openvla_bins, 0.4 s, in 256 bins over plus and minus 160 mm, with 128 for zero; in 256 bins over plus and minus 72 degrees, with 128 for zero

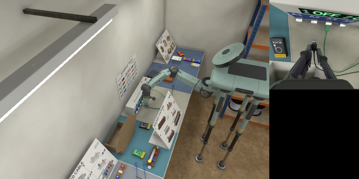R 120 162 1847, 9 71 70, 31 -69 66, 15. Base. Camera 1517, -8 -71 -70

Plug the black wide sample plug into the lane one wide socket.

105 164 123 128 128 128 0 128 128 128
